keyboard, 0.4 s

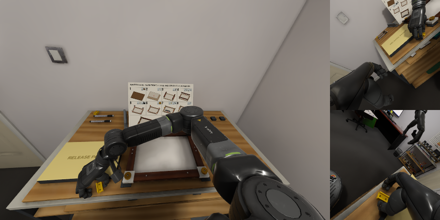R -231 508 181, 0 100 0, -86 0 -51, 37, tips 16 22 124, 24 74 125, 7 74 125, -10 40 65, -21 39 59. L -507 401 -6, 0 100 0, 1 0 -100, 51, tips 15 -13 124, 24 -80 126, 6 -80 126, -10 -40 66, -21 -39 60. Base. Head -38 30. Camera 536, 4 57 82, 100 -6 0

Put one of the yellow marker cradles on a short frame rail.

R> d2 w5 q8 x17 thumb -2 -7 2 index 1 -1 2 middle 1 -1 2 ring 1 0 3 little 0 -1 1
